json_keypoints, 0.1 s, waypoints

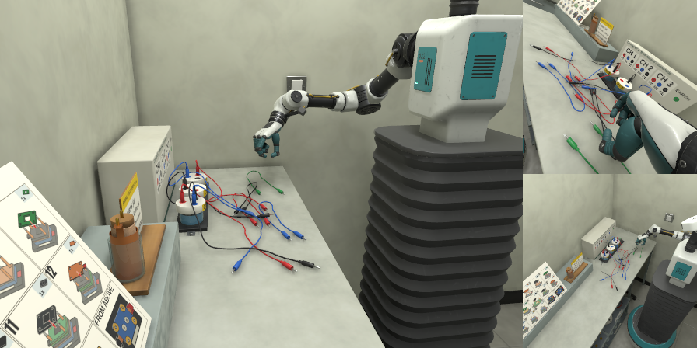R 423 -344 122, 3 25 -97, 81 57 17, 13, tips 18 27 107, 18 66 108, 6 44 74, -10 40 66, -21 39 59. Base. Camera 614 935 512, -12 -94 -33, -99 13 0
{"arm": {"points": [420.3, -374.1, 238.6, 410.1, -353.8, 119.7, 436.6, -335.1, 125.1], "thumb": [17.7, 27.0, 106.5], "index": [17.6, 66.2, 107.7], "middle": [6.1, 43.5, 74.4], "ring": [-10.0, 40.0, 66.1], "little": [-21.2, 39.3, 59.3]}, "base": [0.0, 0.0, 0.000]}

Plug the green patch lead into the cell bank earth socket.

{"arm": {"points": [406.4, -398.4, 191.5, 376.8, -356.1, 81.9, 407.8, -344.9, 82.8], "thumb": [17.6, 26.8, 106.5], "middle": [6.5, 43.5, 74.0], "ring": [-10.1, 40.0, 65.7], "little": [-21.1, 38.6, 59.6]}, "base": [-0.1, 0.0, -0.001]}
